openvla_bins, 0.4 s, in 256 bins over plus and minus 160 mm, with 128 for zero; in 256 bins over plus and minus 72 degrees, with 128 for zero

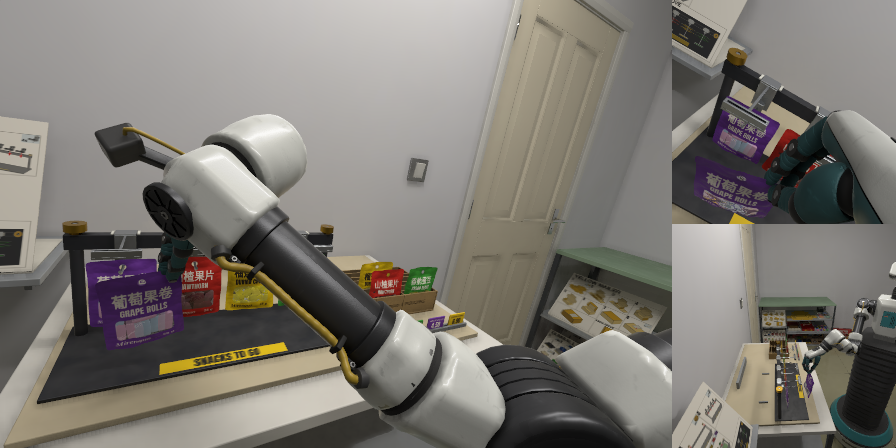R -214 59 404, -43 86 28, -46 -47 75, 0, tips 15 41 125, 24 52 126, 6 54 125, -10 42 56, -22 42 51. Base. Camera 1230, 14 -96 -24

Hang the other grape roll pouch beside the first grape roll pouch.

131 127 128 128 128 128 0 128 128 128 128 128 128 128 128 128 128 128 128 128 128 128 140 130 130
